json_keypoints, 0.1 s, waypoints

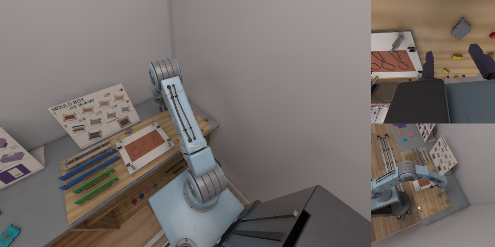R 626 -127 118, 0 0 -100, 17 -99 0, 63. Base. Head -38 50. Camera 1 137 747, 51 -39 -77, -61 -79 0
{"arm": {"points": [625.9, -126.9, 237.9, 618.9, -85.9, 117.9, 632.8, -167.7, 117.8]}, "base": [0.0, 0.0, 0.000], "head": [-0.660, 0.873]}

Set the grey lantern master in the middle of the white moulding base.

{"arm": {"points": [626.0, -126.2, 237.9, 619.3, -85.3, 117.8, 632.6, -167.2, 117.9]}, "base": [0.0, -32.6, 0.000]}
